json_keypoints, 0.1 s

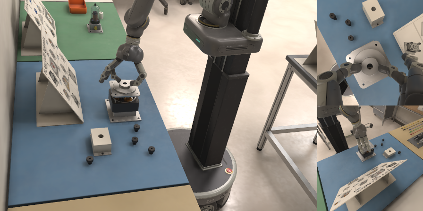R 498 109 154, 19 24 -95, 80 -60 1, 40, tips 0 -34 159, 30 95 176, 0 30 161, -30 98 175. Base. Camera 961 1364 1044, -37 -72 -59, -92 37 12
{"arm": {"points": [475.3, 79.8, 268.0, 474.3, 126.9, 153.5, 522.6, 90.7, 154.1], "thumb": [0.0, -33.5, 159.2], "index": [30.3, 95.1, 175.6], "middle": [0.0, 30.1, 160.8], "ring": [-30.3, 98.5, 175.1]}, "base": [0.0, 0.0, 0.000]}

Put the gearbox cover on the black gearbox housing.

{"arm": {"points": [475.1, 78.5, 264.6, 480.2, 121.6, 150.4, 516.5, 94.3, 150.8], "thumb": [0.0, -16.6, 151.3], "index": [30.3, 95.2, 175.5], "middle": [0.0, 6.6, 148.5], "ring": [-30.3, 98.1, 175.3]}}
